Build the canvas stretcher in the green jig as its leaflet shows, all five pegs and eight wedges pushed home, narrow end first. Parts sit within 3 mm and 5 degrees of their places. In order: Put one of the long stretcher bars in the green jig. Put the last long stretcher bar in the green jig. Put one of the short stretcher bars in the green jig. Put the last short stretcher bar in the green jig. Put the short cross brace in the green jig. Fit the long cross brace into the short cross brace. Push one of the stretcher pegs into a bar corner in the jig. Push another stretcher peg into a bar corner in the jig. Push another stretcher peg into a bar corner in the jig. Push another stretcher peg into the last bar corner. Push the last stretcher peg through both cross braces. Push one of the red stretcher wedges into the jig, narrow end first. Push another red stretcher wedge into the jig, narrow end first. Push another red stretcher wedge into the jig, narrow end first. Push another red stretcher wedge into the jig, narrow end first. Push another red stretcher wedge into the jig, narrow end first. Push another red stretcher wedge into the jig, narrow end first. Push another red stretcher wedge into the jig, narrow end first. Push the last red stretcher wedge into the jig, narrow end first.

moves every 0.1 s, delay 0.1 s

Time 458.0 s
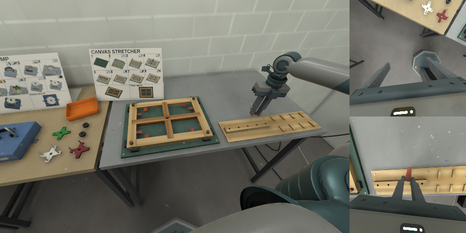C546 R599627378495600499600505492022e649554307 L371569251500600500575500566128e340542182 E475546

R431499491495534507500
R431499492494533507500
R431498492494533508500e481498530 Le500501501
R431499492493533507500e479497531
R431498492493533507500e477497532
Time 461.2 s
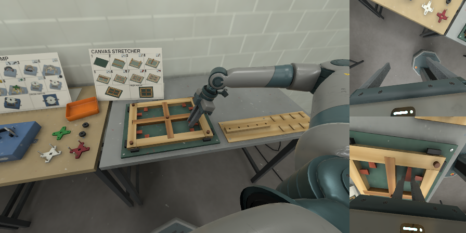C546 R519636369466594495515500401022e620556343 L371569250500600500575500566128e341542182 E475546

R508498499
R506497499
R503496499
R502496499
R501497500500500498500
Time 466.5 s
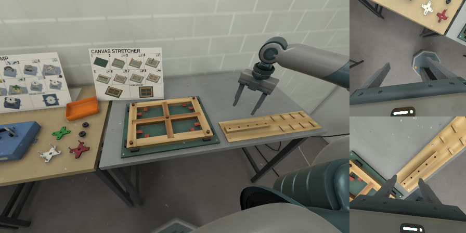C546 R584613373499600500577501436077e645553313 L371569250500600500575500566128e340542182 E475546

R556489502500480499500
R544492501500484499500
R527495501
hold
hold
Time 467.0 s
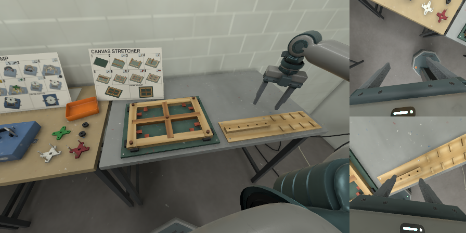C546 R606609374499600500592501460080e651555302 L371569251500600500575500566128e340542183 E475546

hold
hold
hold
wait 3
R499498499500499500500
hold
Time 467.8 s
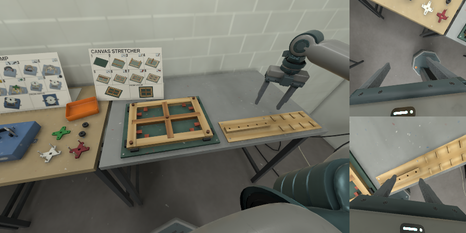C546 R607609374500600500592500460080e651555302 L371569251500600500575500566128e340542183 E475546

hold
hold
hold
hold
hold
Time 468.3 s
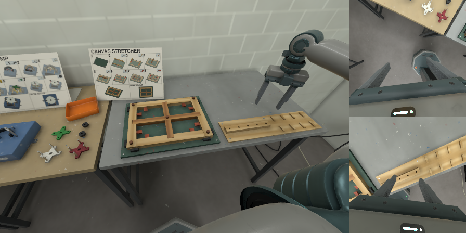C546 R607609374500600500592500461080e651555302 L371569251500600500575500566128e340542183 E475546

hold
hold
hold
hold
hold
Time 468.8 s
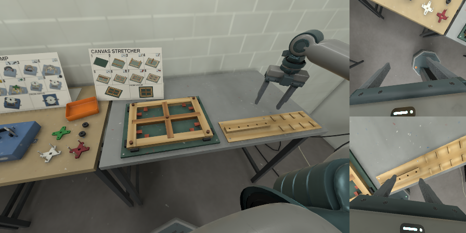C546 R607609374500600500592500461080e651555302 L371569251500600500575500566128e340542183 E475546

done
